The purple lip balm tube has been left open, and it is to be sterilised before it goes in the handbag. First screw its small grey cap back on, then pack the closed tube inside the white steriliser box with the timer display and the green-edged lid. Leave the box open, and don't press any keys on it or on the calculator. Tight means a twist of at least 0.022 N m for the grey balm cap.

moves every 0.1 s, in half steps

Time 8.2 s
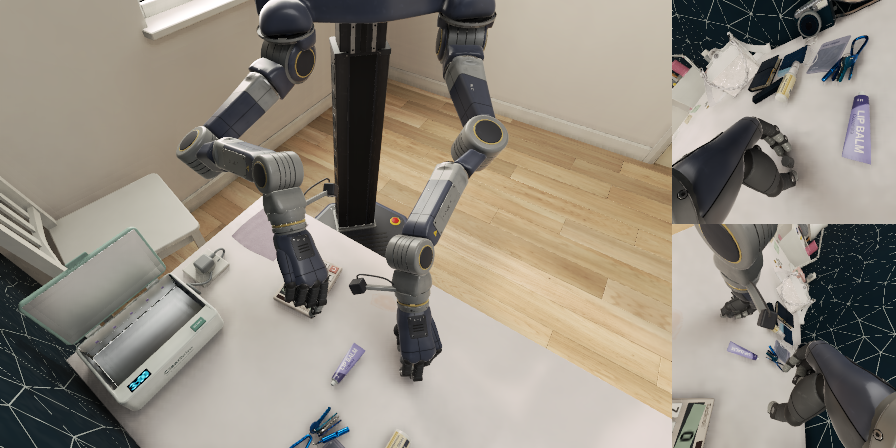C550 R481648327479595477558493419032t515514624i515579625m506544574r490540566l478539559e422627409 L531685313500600500485500599026t515474624i524433625m506433625r490460566l479461560e572618403

Lt500495500i500505500m500504500
R501498503 Lt500496500m500504500
Lt500496500i500505500m500504500
Lt500496500i500505500m500504500
Lt500496500i500505500m500504500
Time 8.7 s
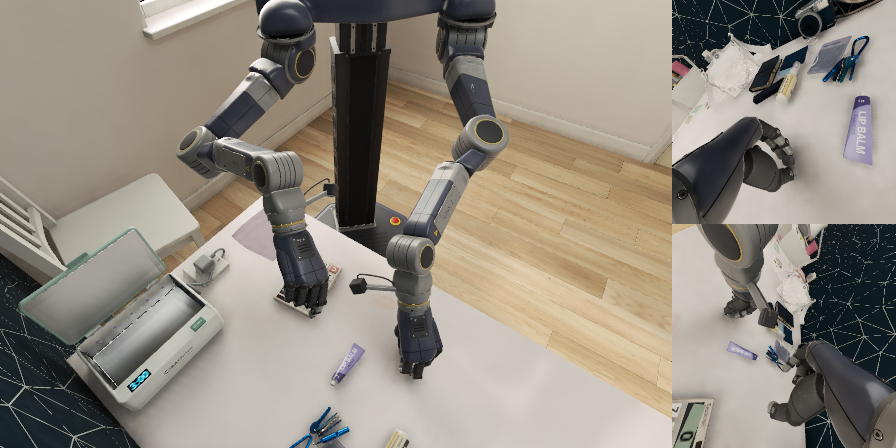C550 R481648327479595477558493419032t515514624i515579625m506544574r490540566l478539559e422627409 L531684313500600500485500599013t515467624i524440625m506439625r490460566l479461560e573618403

L501498503t500495500i500505500m500504500
Lt499500500i500501500m500502500
Lt500496498i500501499m500500499r500500499l500500499
Lt500496498m500500499r500499498l500500498
Lt500494498i499502499m500502499
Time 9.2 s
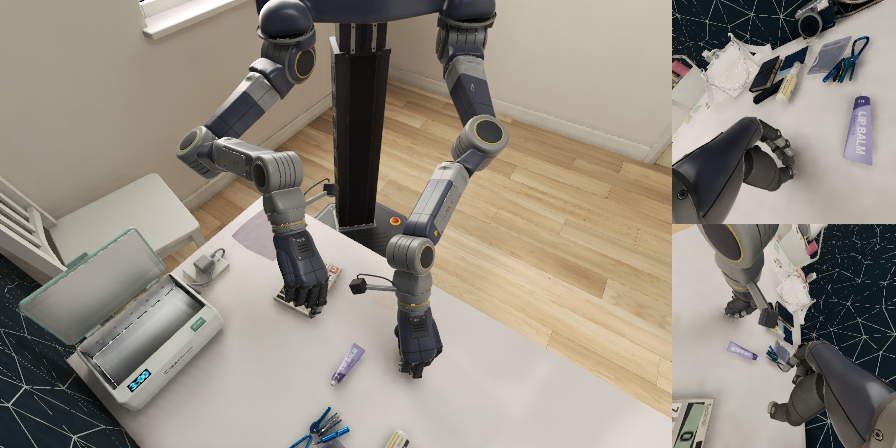C550 R481648327479595477558493419032t515514624i515579625m506544574r490540566l478539559e422627409 L531684313500600500485500599011t515466624i524441625m506440625r490460565l478461559e572618403

L500494504t500496500i499503500r500499498
L502470507499496504500
L502442511495490507500
L502420524494486511500
R504500500 L500408536495482513500e554470498
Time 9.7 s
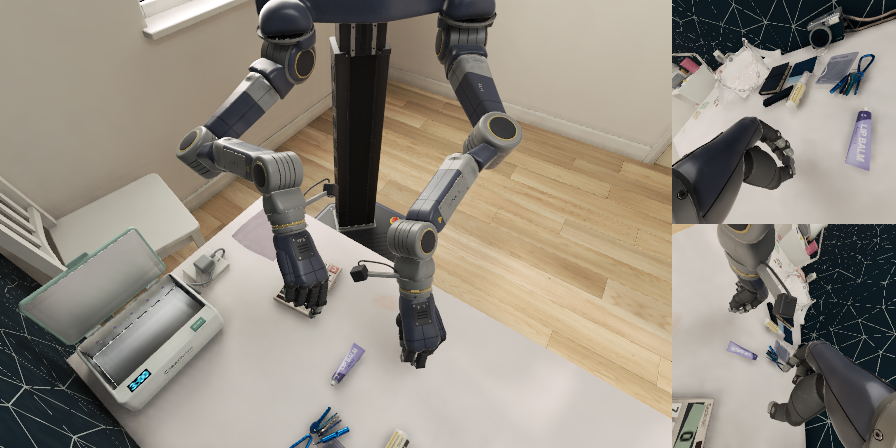C550 R481648327479595477558493419032t515514624i515579625m506544574r490540566l478539559e422627409 L530673315495600497478502598010t515466625i524442626m506440625r490459564l478461558e580615402

R515506482499496502500e510492484 L497406550494480515500e553470500
R528516464496492505500e523490472 L494412564494480515500e550476503
R539528446495488509500e536494466 L493418572496480516500t501495499r500500499l501499499
R546540438492484510500e545498463 L493426576498480518500
R546552438491480512500e548502469 L494440574498482516500
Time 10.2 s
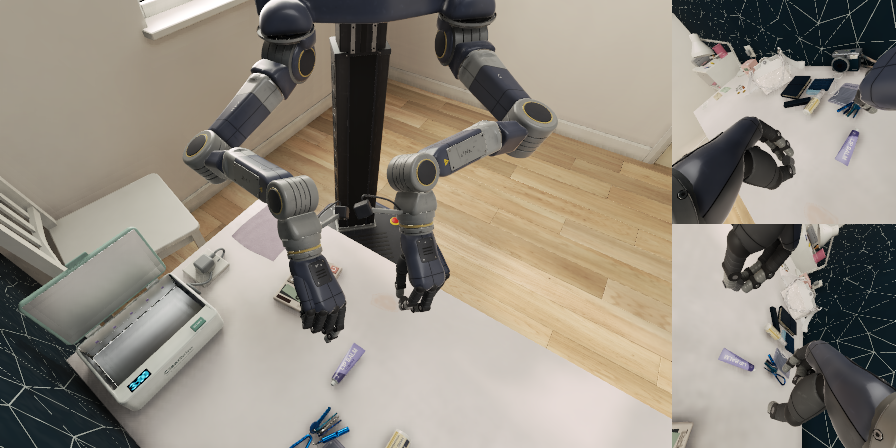C550 R489654316476593472565494425032t515514624i515579625m506544574r490540566l478539559e429625402 L528650331481598489460503591010t515466625i524442626m506440625r490459563l479460557e594609403

R542558445490478511500e546506472 L493452566497484514500
R532560459490478511500 L494464551498486512500
R522556474490480509500 L496476539500488511500
R513548488493484508500 L498486523
R505540498493488506500 L498496510501498503500
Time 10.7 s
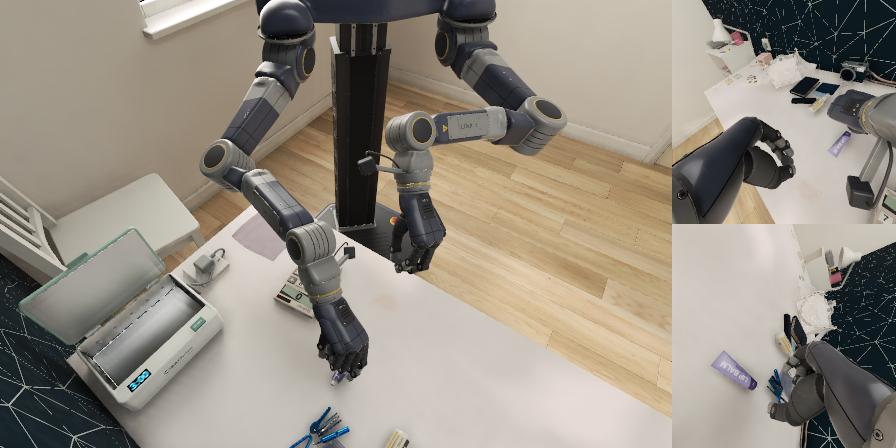C550 R496669305473588460579496438032t515514624i515579625m506544574r490540566l478539559e438628398 L527641343473595484449500586010t516466625i524442626m506440625r490459563l479460557e598609405

R502522501
R499504502497498501500
R501498503
hold
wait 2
R502498505
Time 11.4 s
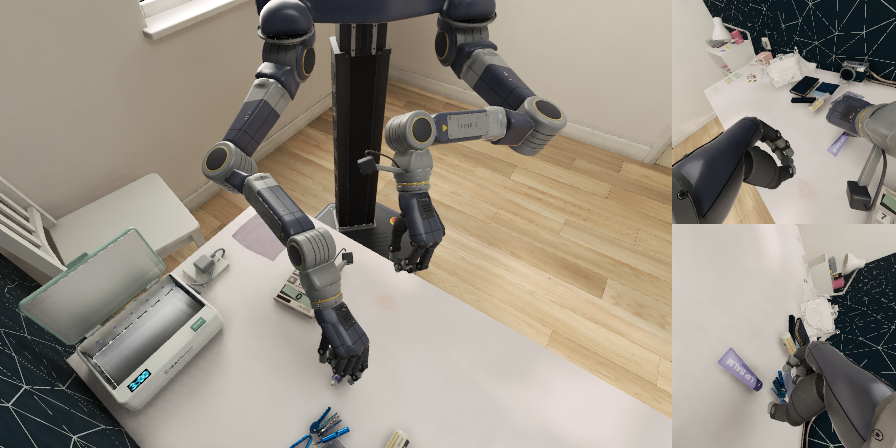C550 R497672304473586458581496441032t515514624i515579625m506544574r490540566l478539559e438629399 L526641343473595484449500586010t516466625i524442626m506440625r490459563l479460557e598609405

R502496505 L499498502
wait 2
L501500503
hold
R501512503t500505500i500495500
R501534503
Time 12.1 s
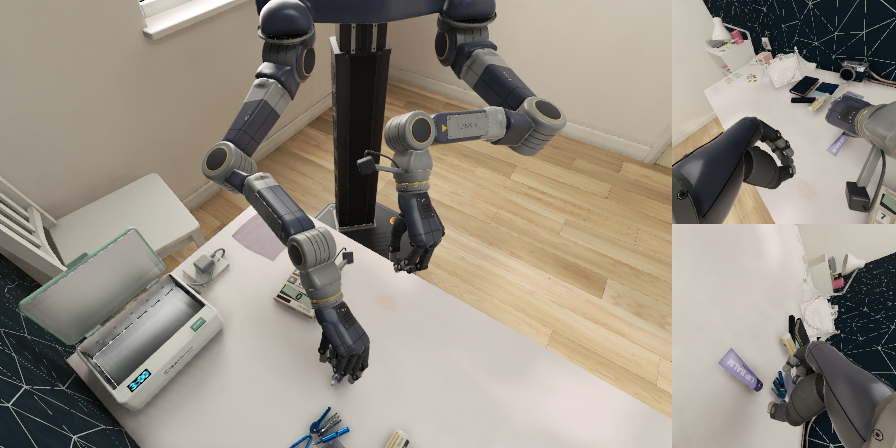C550 R497673305473587458580496441031t515515624i515579625m506544574r490540566l478539559e438630399 L526641343473595484449500586010t516466625i524442626m506440625r490459563l479460557e597609405

R501546503t500505500i500495500
R500540500t500504500i500495500
R499532502t500504500i500495500e507504498
R501524503t500504500i500495500e507502498
R501514503t500504500i500495500
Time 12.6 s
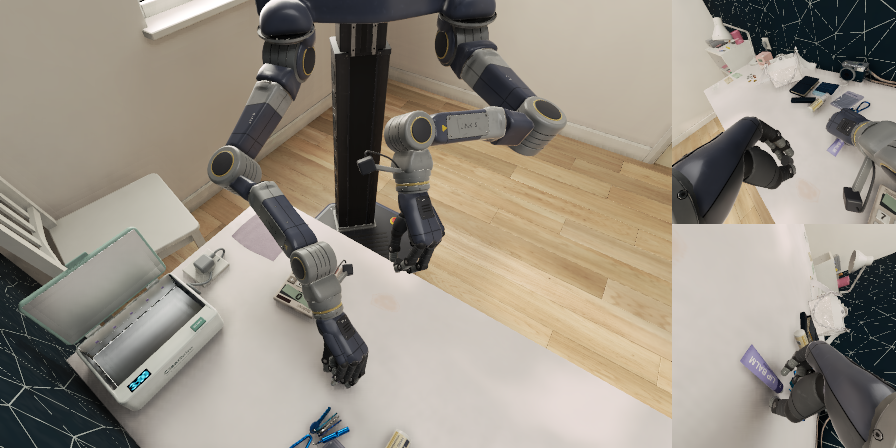C550 R497684304473587458580496441020t515522624i515571625m506544574r490540566l478539559e440633400 L526641343473595484449500586010t516466625i524442626m506440625r490459563l479460557e597609405

R501506503t500504500i500495500
Rt500505500i500495500
Rt501505500i500494500
Rt501505500i500494500
Rt501505500i500494500
